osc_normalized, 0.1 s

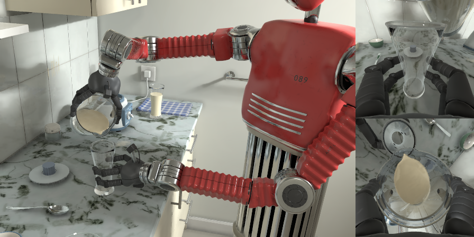R 533 -345 245, 20 -29 -94, 93 -24 27, 119, tips 18 -68 146, 18 67 146, -18 61 147, -18 -61 147. L 542 -266 88, 50 -84 -21, -86 -51 0, 48, tips 18 32 146, 18 -32 146, -18 -29 146, -18 29 146. Camera 889 613 651, -53 -76 -38, -83 56 5

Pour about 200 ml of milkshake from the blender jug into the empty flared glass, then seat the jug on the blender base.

[0.000, 0.001, 0.005, -0.021, -0.001, 0.001, -0.65, 0.000, 0.000, 0.000, 0.000, 0.000, 0.000, 0.000, 0.000, 0.000, 0.000, 0.000, 0.000, 0.000, 0.000, 0.000, 0.000, 0.000, 0.000, 0.47, 0.000, 0.000, 0.000, 0.000, 0.000, 0.000, 0.000, 0.000, 0.000, 0.000, 0.000, 0.000]
